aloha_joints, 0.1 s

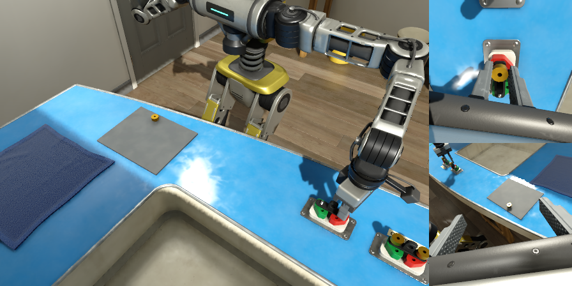R joints 8 57 58 138 -51 93 -3, 250 -246 323, 46 77 -44, 86 -50 2, 110. L joints 77 98 -83 85 -88 85 73, 307 600 61, 0 0 -100, 100 -8 0, 24. Torso joints 396. Base. Camera 784 671 688, -48 -51 -72, -71 70 -3
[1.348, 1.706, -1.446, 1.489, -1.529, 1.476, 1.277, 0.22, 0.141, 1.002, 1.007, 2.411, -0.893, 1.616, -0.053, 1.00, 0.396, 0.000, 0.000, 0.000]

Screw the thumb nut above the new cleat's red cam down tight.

[1.325, 1.700, -1.425, 1.487, -1.526, 1.476, 0.826, 0.16, 0.140, 1.000, 1.007, 2.412, -0.893, 1.617, -0.053, 1.00, 0.396, 0.000, 0.000, 0.000]
